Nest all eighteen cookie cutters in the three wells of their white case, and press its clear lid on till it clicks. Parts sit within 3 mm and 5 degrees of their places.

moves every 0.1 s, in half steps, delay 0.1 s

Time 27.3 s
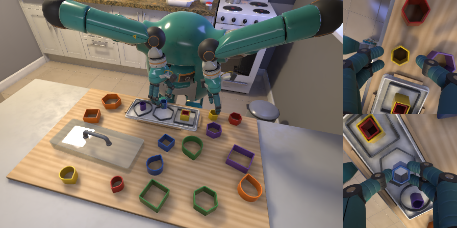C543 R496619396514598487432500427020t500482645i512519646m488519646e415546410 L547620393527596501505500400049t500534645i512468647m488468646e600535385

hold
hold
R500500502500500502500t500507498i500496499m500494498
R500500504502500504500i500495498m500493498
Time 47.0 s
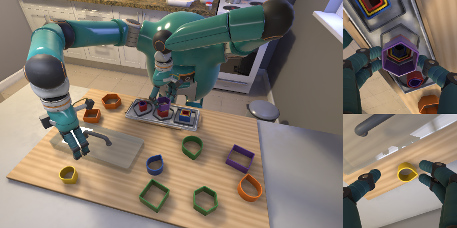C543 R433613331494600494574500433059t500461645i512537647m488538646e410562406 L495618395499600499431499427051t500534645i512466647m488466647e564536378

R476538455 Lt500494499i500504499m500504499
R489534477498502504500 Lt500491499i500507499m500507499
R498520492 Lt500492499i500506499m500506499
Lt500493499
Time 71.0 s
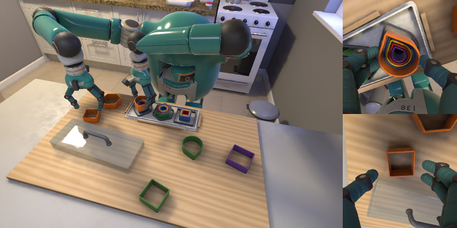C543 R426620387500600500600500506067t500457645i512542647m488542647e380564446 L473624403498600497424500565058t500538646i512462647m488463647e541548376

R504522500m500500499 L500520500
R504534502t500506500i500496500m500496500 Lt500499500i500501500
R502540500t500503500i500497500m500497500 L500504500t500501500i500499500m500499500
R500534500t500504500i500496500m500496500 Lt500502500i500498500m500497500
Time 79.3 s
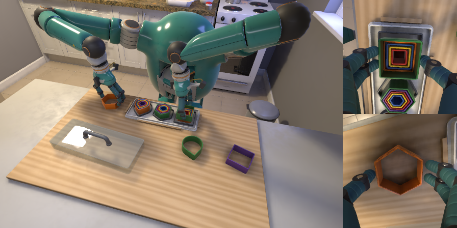C543 R440629410504599510591500459074t500454645i512545647m488545646e379565451 L517625390517598496477500403060t500538645i512461647m488462647e574537377

Rt500498500i500499500m500499500 L500510500t500499500i500501500m500501500
R500500500t500514499i500487499m500487499 L500504500t500501500i500499500m500499500
Rt500527495i500478497m500478497 Lt500502500i500498500m500498500
Rt500504500i500498500m500497500 Lt500503500i500496500m500496500
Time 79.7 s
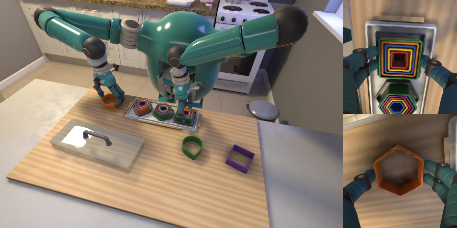C543 R440630410504599509591500458068t500456645i512541647m488541646e379565451 L517628390517598496477500403061t500539645i512461647m488461647e573539376

Rt500512499i500492499m500492499 Lt500504500i500495500m500495500
Rt500515498i500489499m500489499 Lt500505500
Rt500511499i500492499m500492499
Rt500507500i500495500m500494500
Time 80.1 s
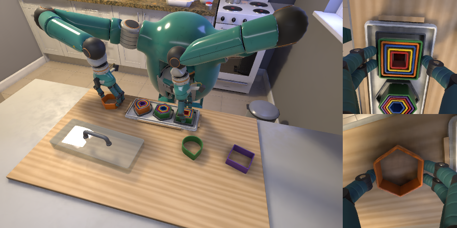C543 R440630410504599509591500458067t500457645i512541646m488541646e379565451 L517628390517598496477500403070t500543645i512456647m488456647e573539376

Rt500505500i500496500m500496500
R500498500t500504500i500497500m500497500
R500488500t500503500i500498500m500498500
R504474500t500502500i500499500 L500498500
R520458495500508500500m500499500 L500486500
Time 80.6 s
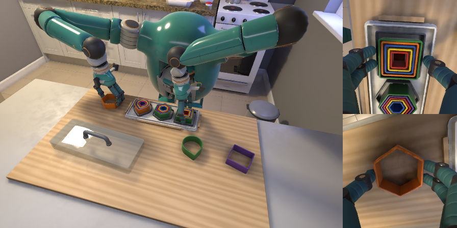C543 R440629410505599509591500458068t500456646i512541647m488542647e379564451 L517628390517598496477500403072t500545645i512456647m488456647e573539376

R540448490500518500500t500503500i500498500m500498500 L502474498
R569452483500530500500t500505500i500496500m500496500e527480435 L508462492500502500500e523478515
R593464476500540500500t500506500m500495500e542478410 L517454483500504502500t500504500i500496500m500496500
R609480471500548500500 L534460463502506504500t500507500i500493500m500493500
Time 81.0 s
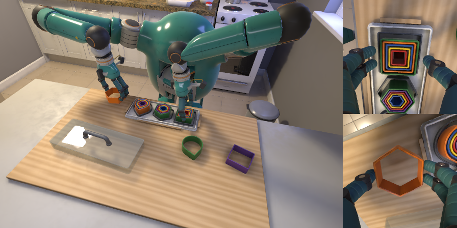C543 R449619408505599509585500447069t500456646i512542647m488542647e382561443 L518623389517598496476500403072t500545645i512456647m488456647e575536378

R619494469500552498500i500496500 L553476442502510506500
R621500469500554498500t500505500m500496500 L569490425504514508500
R619500471500552498500t500504500e590480408 L578496413504518508500
R609502473500548498500i500497500m500497500 L582500408504518508500
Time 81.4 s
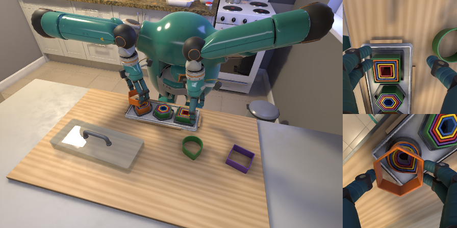C543 R473617402508599506559501419068t500456646i512542647m488542647e397558420 L528617378512599496469500405085t500552645i512449647m488449647e593539380

R593506478500542498500 L582502408502518508500
R565510485500530498500 L582502408502520508500e573532527
R538510490500518498500m500496500 L580500409504520508500e555526524
R516506495t500505500i500496500 L572502417504516508500e541524518
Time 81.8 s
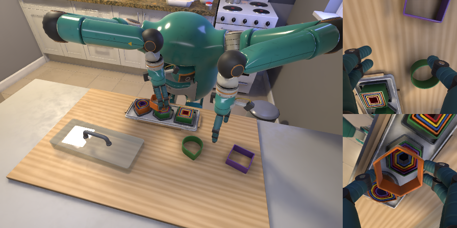C543 R493618397509599504532501405068t500456646i512542647m488542647e414556406 L546617357506600498456500410086t500552645i512449647m488449647e612547385

R504502498498502500500 L563508431502514506500e528520511
L544512450500510504500
L527516469500506502500
L511510486500504502500
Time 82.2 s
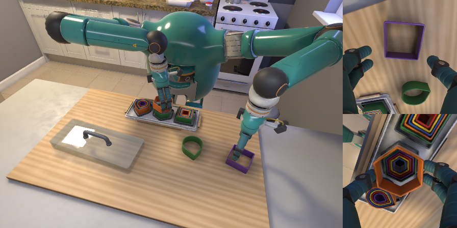C543 R496619397509600503529500404068t500456646i512541647m488541647e416556405 L560618342500600500447500415086t500552645i512449647m488449647e618551388

L502502496
hold
hold
hold
R500504498
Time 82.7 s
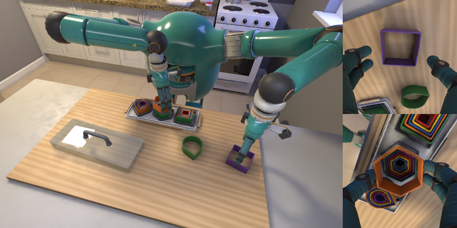C543 R495619397509599503529500404068t500456646i512541647m488541647e416556405 L562620341500600500445500416086t500552645i512449647m488449647e619552388

R502510498
R502518498
R500524500
R500530500500502502500
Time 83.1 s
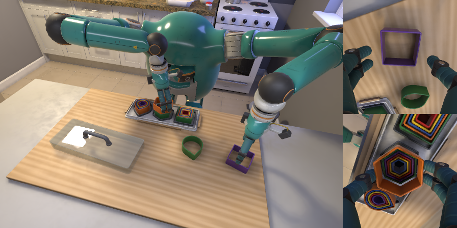C543 R496621396510599503529500404068t500456646i512541647m488541647e416557404 L561620341500600500446500416086t500552645i512449647m488449647e619552388

R502534500
R502530500500500500500
R500522500t500503500i500497500m500497500
Rt500501500i500499500m500499500
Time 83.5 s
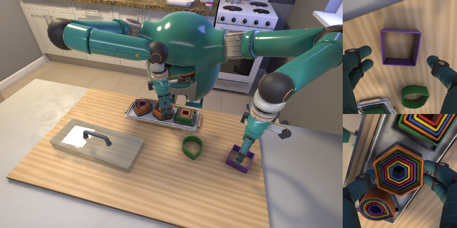C543 R496628396509600503528501404068t500456646i512541647m488541647e417560403 L561620341500600500446500416086t500552645i512449647m488449647e619552388

R500502500t500499500i500501500m500501500
Rt500498500i500502500m500502500
Rt500497500i500504500m500504500
Rt500496500i500505500m500505500
Ri500505500m500505500
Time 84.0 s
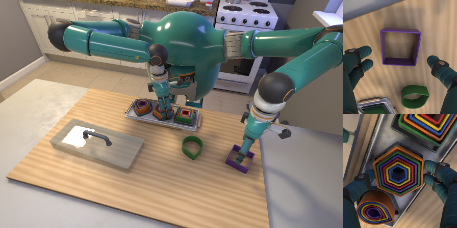C543 R496629396509600503528501404072t500454646i512543647m488544647e416561402 L561620341500600500446500416086t500552645i512449647m488449647e619552388

Ri500504500m500504500
hold
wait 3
R500498500
R500488500
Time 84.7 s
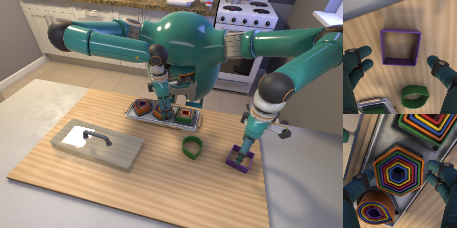C543 R496629396509600503528501404081t500451646i512549647m488549647e416561402 L561620341500600500446500416086t500552645i512449647m488449647e619552388

R500474500
R502458496e504472508
R509450486500502500500t500496500i500504500m500504500
R524458465500506502500t500494500i500505500m500505500
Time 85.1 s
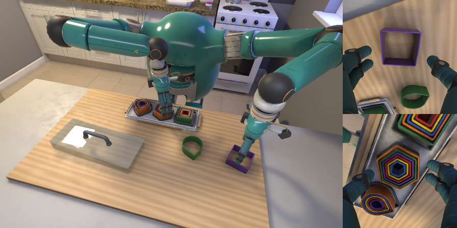C543 R496622395509600503528500404081t500450646i512549647m488549647e417558404 L561620341500600500446500416086t500552645i512449647m488449647e619552388

R537474442500508504500
R552490416500512506500
R560496401500514506500
R565500395498516506500
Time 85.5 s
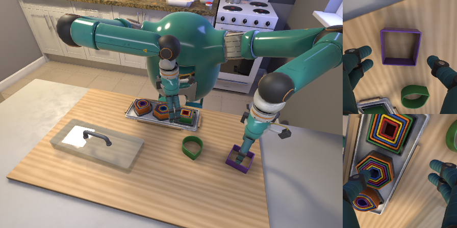C543 R505617381506600503521501402091t500445646i512553647m488553647e427555399 L561620341500600500446500416086t500552645i512449647m488449647e619552388

R565502395498516506500e603508473
R560506403498514506500e603508480
R552510416498512506500
R537514440498510504500
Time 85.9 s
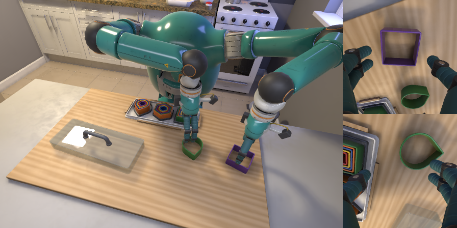C543 R519618359501600502510501401091t500445646i512553647m488554647e449558393 L561620341500600500446500416086t500552645i512449647m488449647e619552388

R522516463498506502500
R509512482
R502504494
L500500500
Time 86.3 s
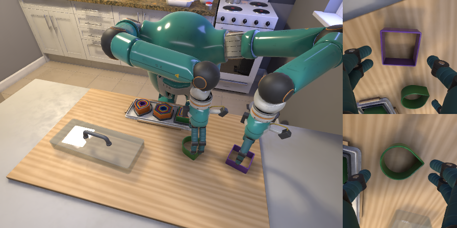C543 R523620352500600501506501400091t500445646i512553647m488554647e460561392 L561620341500600500446500416086t500552645i512449647m488449647e619552388

hold
R500502500t500501500m500499500
R500510500498502500500
R500520498t500502500i500498500m500498500
R500532498t500507500i500497500m500497500
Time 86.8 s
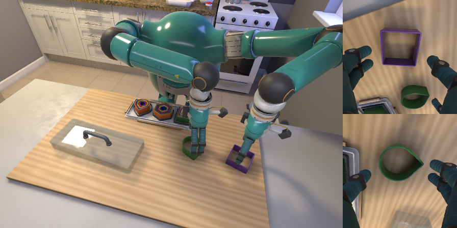C543 R523621352500600500506500400090t500446646i512553647m488553647e459561392 L561620341500600500446500416086t500552645i512449647m488449647e619552388

R502540500t500503500i500498500
R502536500t500503500i500496500m500496500
R500524500t500506500i500494500m500494500
R500514500t500500499i500498500m500498500
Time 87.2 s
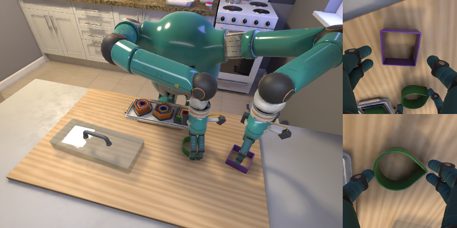C543 R523629352500600500506500400082t500450646i512550647m488549647e459565391 L561620341500600500446500416086t500552645i512449647m488449647e619552388

R500506500t500501500i500496500m500497500
Ri500498500m500497500
Rt500517499i500486499m500486499
Rt500531495i500476497m500476497
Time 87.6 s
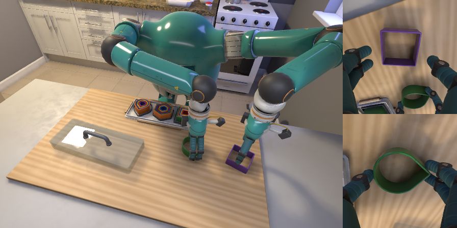C543 R523630352500600500506500400076t500452646i512546647m488545647e459566391 L561620341500600500446500416086t500552645i512449647m488449647e619552388

Rt500531494i500476497m500476497
Rt500527495i500478497m500478497
R500498500t500519497i500484498m500484498
R500488500t500513499i500489499m500489499
R498474504t500509499i500492499m500491499
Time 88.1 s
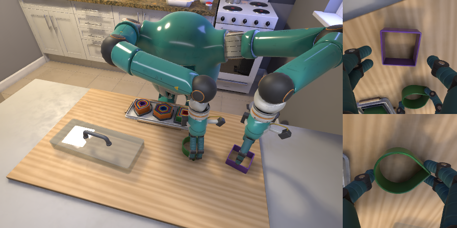C543 R523630352500600500506500400072t500455645i512544647m488543647e459566391 L561620341500600500446500416086t500552645i512449647m488449647e619552388

R485456515500502500500t500507500i500494500m500493500e482468505
R471446531500504500500t500505500i500495500m500495500e460460508
R452450550500508500500t500504500i500496500m500496500e431458515
R435464569500512500500t500504500i500497500m500497500e411460520
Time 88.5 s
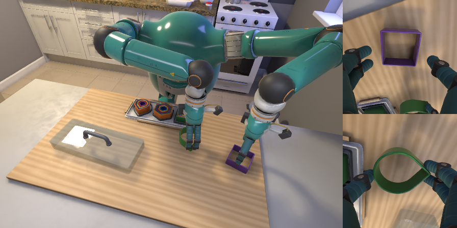C543 R519620356500600499504499400073t500453645i512544647m488544647e454560392 L561619341500600500446500416086t500552645i512449647m488449647e619552388

R420482581502514500500t500503500e399466528
R418490586500514500500i500498500m500498500e398474534
R414502590502514500500t500502500e398484540
R414500590502514500500
